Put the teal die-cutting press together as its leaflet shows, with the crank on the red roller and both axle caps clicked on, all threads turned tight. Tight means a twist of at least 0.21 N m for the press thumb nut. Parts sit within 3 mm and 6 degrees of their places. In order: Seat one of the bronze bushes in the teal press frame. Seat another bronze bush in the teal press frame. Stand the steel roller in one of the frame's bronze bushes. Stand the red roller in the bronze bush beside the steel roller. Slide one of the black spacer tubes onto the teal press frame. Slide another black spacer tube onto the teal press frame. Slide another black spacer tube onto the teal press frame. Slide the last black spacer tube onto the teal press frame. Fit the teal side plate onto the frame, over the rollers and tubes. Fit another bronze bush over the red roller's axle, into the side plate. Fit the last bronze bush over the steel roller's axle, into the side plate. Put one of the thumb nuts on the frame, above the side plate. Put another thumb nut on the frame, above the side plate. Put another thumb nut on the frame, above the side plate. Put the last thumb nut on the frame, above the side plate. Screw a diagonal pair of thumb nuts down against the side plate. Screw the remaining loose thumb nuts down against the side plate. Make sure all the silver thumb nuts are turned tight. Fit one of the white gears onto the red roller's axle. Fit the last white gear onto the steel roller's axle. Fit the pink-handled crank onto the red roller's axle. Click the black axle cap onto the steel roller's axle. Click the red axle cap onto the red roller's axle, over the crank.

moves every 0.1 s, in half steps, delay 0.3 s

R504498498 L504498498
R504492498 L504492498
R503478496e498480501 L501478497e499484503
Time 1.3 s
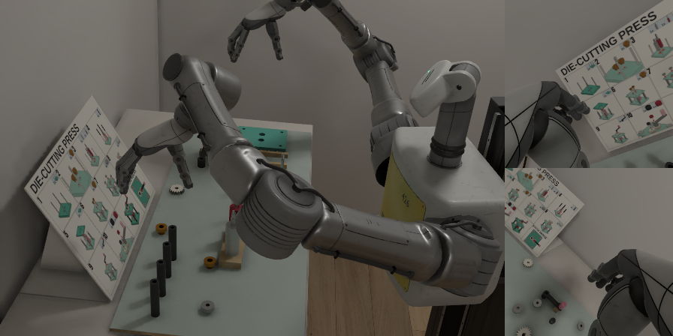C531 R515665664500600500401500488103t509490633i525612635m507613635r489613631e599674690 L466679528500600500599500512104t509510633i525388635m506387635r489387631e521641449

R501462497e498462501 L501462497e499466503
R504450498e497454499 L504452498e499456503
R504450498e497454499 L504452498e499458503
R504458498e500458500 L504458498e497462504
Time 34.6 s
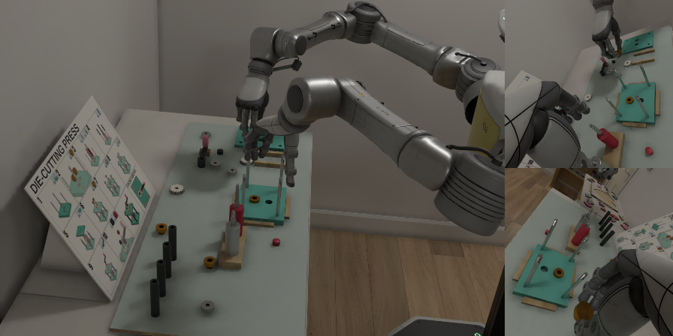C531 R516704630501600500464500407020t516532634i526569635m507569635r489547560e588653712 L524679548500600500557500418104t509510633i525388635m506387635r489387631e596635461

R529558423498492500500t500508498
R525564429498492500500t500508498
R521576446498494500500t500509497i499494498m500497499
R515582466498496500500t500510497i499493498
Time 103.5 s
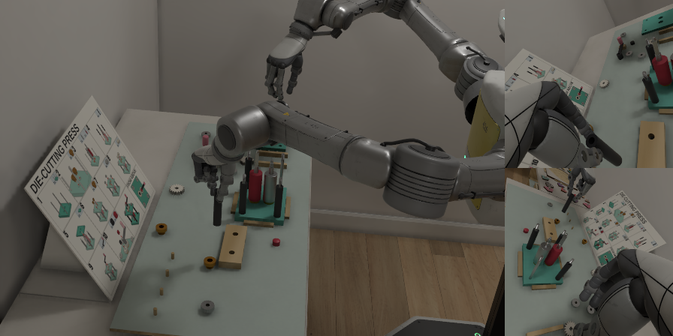C531 R534685655500600500429500429029t515528635i525573636m507574635r489544571e618640731 L497695553500600501557501418003t516463634i518437635m507451568r489454560e578638476

L555470589502500500500t501484495e487474533
L555470587t501484495e488474537
L555470587t501484495e486472542
L552470585t501484495e484472546
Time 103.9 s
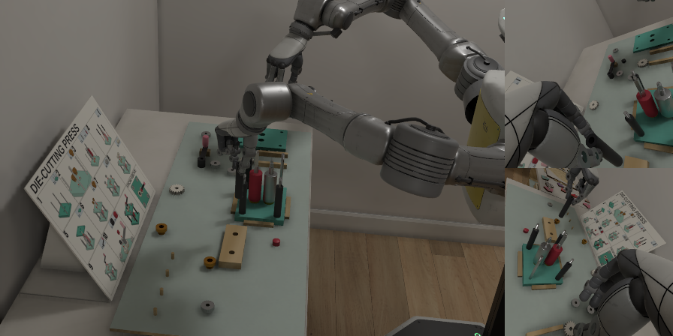C531 R534685655500600500429500429029t515528635i525573636m507574635r489544571e618639731 L508689572500600501557501418003t516463634i518437635m507451568r489454560e577631481

L552472585502502500500t501484495e485474548
L555476587t501484495e483476552
L555480587502500498500t501484495e483478556
L555494587t501484495e480484560
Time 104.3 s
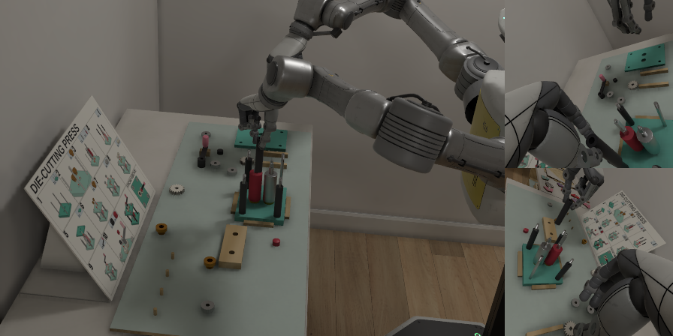C531 R534685655500600500429500429029t515528635i525573636m507574635r489544571e618640731 L519683590500600502557501418003t516463634i518437635m507451568r489454560e575624491

L552512583502500500500t501484495e478494560
L538522561t501484495e480502546
L523524534t501484495
L511512513t501484495
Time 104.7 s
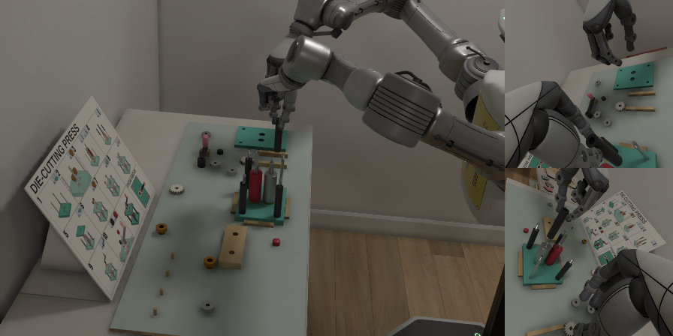C531 R534685655499600500429500429029t515528635i525573636m507574635r489544571e618640731 L530682609501600502557501418003t516463634i518437635m507451568r489454560e571620503

Lt501489496i501511496
L502498498t500493498i500507498
Lt501493498i501507498
Lt500493498
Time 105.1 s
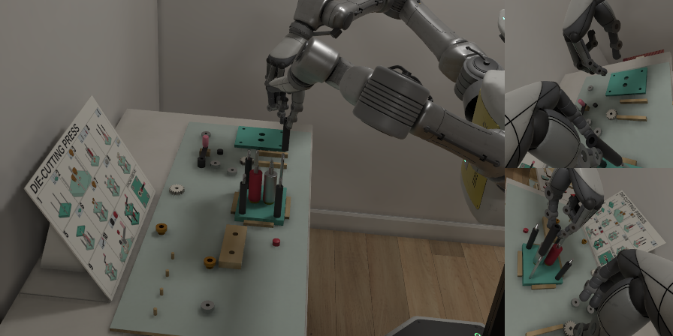C531 R534685655499600500429500429029t515528635i525573636m507574635r489544571e618640731 L533686614501600503557501418003t516463634i517437635m507451568r489454560e569621507

Lt500493498
L501498494
L499500492
hold
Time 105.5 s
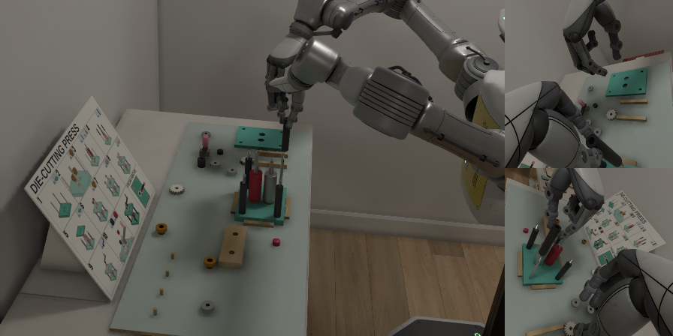C531 R534685655499600500429500429029t515528635i525573636m507574635r489544571e618640731 L533686615501600503556501417004t516464634i517436636m507451568r489454560e569621507

hold
hold
L502504498504500502500
L500510498506500501500
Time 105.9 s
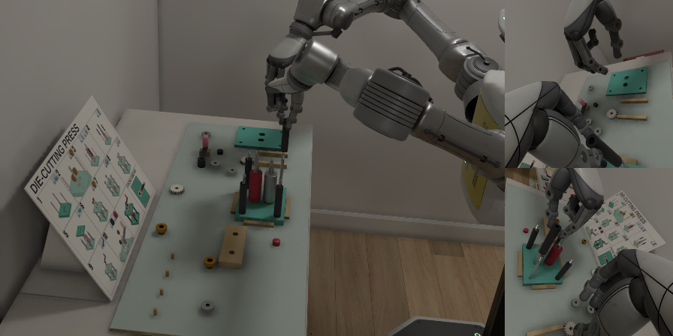C531 R534685655499600500429500429029t515528635i525573636m507574635r489544571e618640731 L532686614501600503556502417004t516464634i517436636m507451568r489454560e569621506

L500512498
L502510498502500500500
L504512500
L504512498
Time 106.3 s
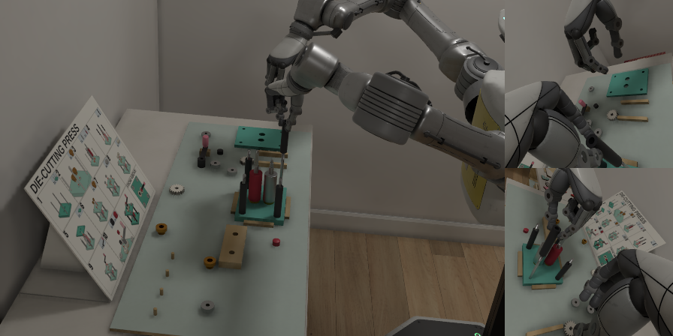C531 R534685655499600500429500429029t515528635i525573636m507574635r489544571e618640731 L532688614501600505556504418004t516464634i517436636m507451568r489454560e568623505

hold
L502500498
hold
hold
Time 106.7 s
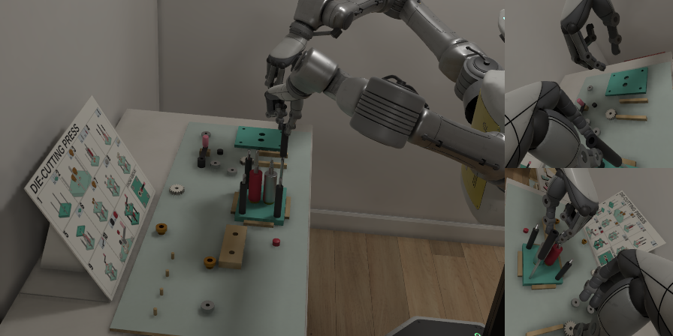C531 R534685655499600500429500429029t515528635i525573636m507574635r489544571e618640731 L532690614501600506556504418004t516464634i517436636m507451568r489454560e568625505

L504506496
L505512491
L505518493
L504520496
L500526500
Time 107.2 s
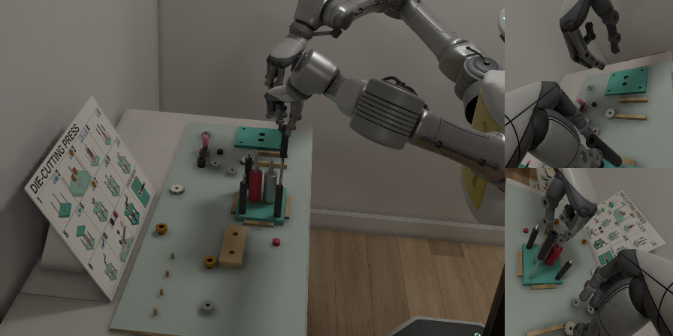C531 R534685655499600500429500429029t515528635i525573636m507574635r489544571e618640731 L533692614501600506556504418004t516464634i517436636m507451568r489454560e567626504

L498536504
L498558502e481536508
L500574500
L504578498
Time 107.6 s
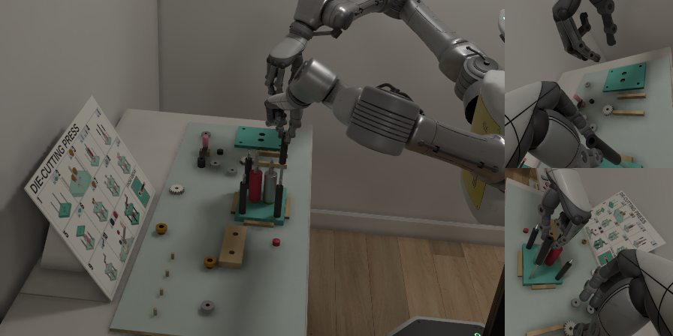C531 R534685655499600500429500429029t515528635i525573636m507574635r489544571e618640731 L532698614501600505556504418004t516464634i517436636m507451568r489454560e565630505

L504568498
L502544498
L502520498
hold
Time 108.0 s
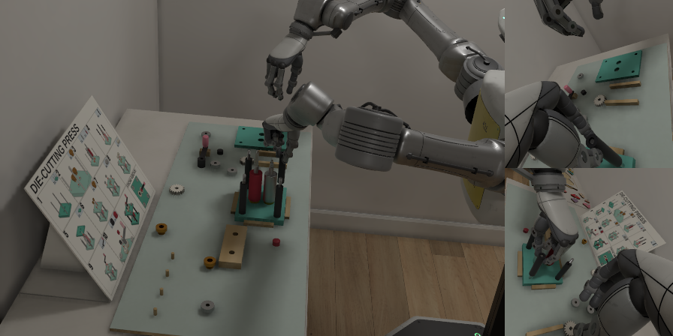C531 R534685655499600500429500429029t515528635i525573636m507574635r489544571e618640731 L532713614501600505556504418004t516464634i517436636m507451568r489454560e561641505

L504500498
hold
hold
Ri500501500
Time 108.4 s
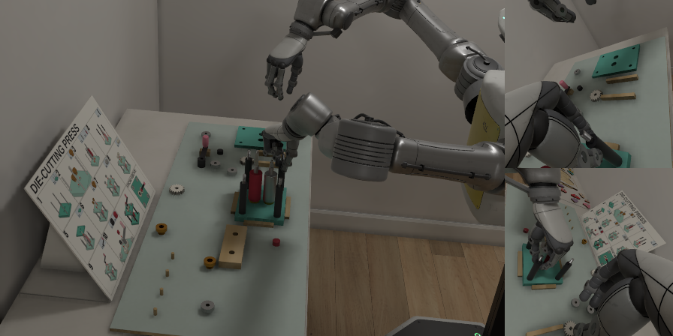C531 R534685655499600500429500429029t515528635i525573636m507574635r489544571e618639731 L532716614501600506556504418004t516464634i517436636m507451568r489454560e560643505

Rt499495500i499506501m499496498
Rt497484502i497518503m498482485
Rt496473501i496529501m499475467
Rt495472499i495530497m501480455
Rt497477497i494520496m501492464
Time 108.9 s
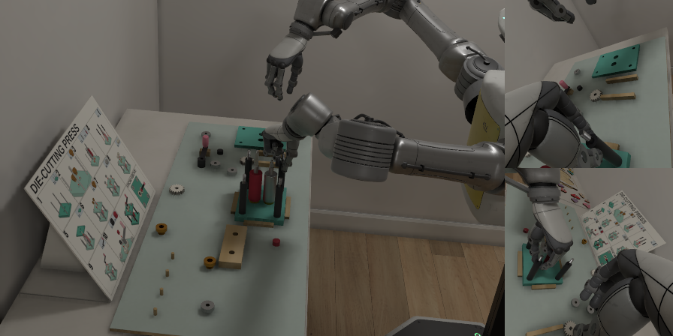C531 R534685655499600500429500429035t514522635i524581638m506567631r489544571e618639731 L532716614501600506556504418004t516464634i517436636m507451568r489454560e560643505

Rm501498483
Ri497503499m500499494
Rm500500496
hold
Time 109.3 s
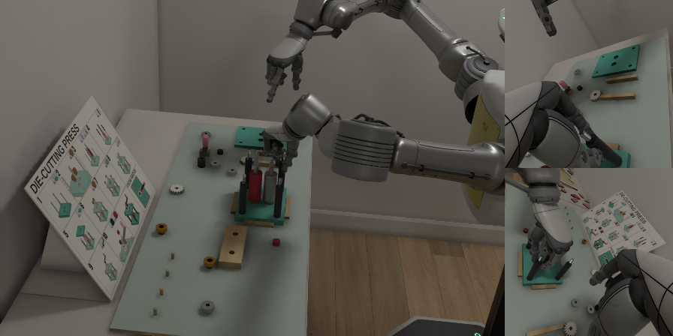C531 R534685655499600500429500429071t509492634i518612635m506547584r489544571e618639731 L532716614501600506556504418004t516464634i517436636m507451568r489454560e560643505

R502500498t501503500i500499500 Lt501494498i501506498m500500501r500500501
R499514510500494500500t501507501i500496501 L502498498t500497499i500503499m500500501r500500501
R493536527500484500500t502509501i500493501 Lt500501500i500499500m500500499r500500499
R486558546500474500500t502510501i500491501 Lm500500499r500500499
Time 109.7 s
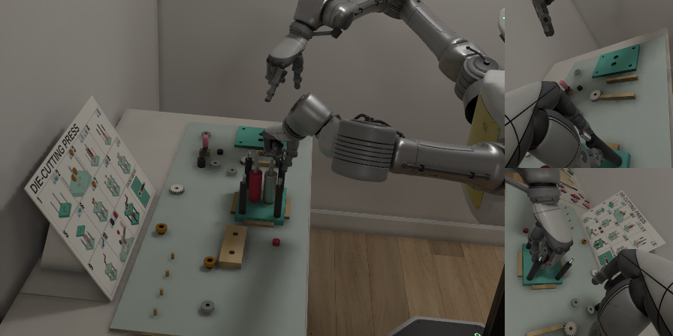C531 R534685655499600500429500429072t509491633i516612634m506547580r489544571e618640731 L532716614501600506556504418004t516464634i517436636m507451568r489454561e560643505

R481572556498466500500t502510500i500490500 L502496500t500501500
R482580560498464500500t502510500i500490500 Lt500501500i500499500
R482582562498462502500t502509500i500490500 L502492498t500502500i500498500
R482580562500462502500t502510500i500489500 L502474496t499504500i499496500
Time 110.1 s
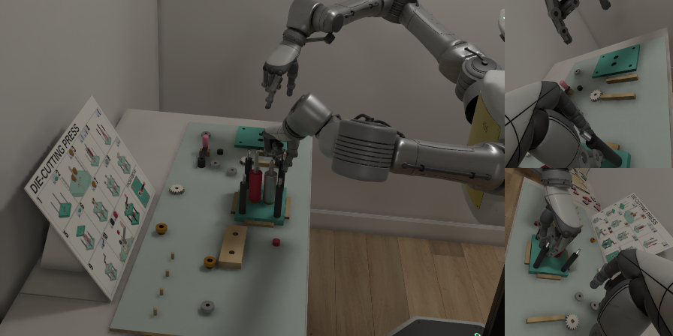C531 R531696664499600499443499418054t511503634i517601636m506547580r489544571e618646733 L532716614501600506556504418007t516466634i517435636m507451568r489454560e560643505

R480580562500464500500t502510500i500489500e465548489 L501450494i499495500m500501503r500501503
R480580562500464500500t502509500i500489500 L500432476t500501500m500501505r500501506e525442486
R482578560500464502500t501508500i499489500 L498424454i500499500m500503506r500501506
R486566548500470502500t501507500i499489500 L493436426498500500500t500502500i500497500m499501507r500501506
